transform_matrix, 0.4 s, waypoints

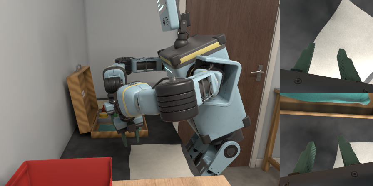R 412 68 912, -11 -15 -98, -95 -27 15, 43. L 359 220 893, -11 -15 -98, -95 -28 15, 44. Base. Camera 384 982 1332, -8 -96 -28, -100 8 0
right matrix: 0.292 -0.951 -0.107 0.412 -0.950 -0.274 -0.152 0.068 0.115 0.146 -0.983 0.912; gripper: 0.043
left matrix: 0.298 -0.948 -0.114 0.359 -0.948 -0.280 -0.152 0.220 0.112 0.154 -0.982 0.893; gripper: 0.044
base: 0.000 0.000 0.000

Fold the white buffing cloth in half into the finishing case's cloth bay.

right matrix: -0.143 -0.988 -0.055 0.368 -0.988 0.146 -0.048 0.113 0.055 0.048 -0.997 0.898
left matrix: -0.135 -0.989 -0.059 0.385 -0.989 0.138 -0.047 0.271 0.055 0.052 -0.997 0.887
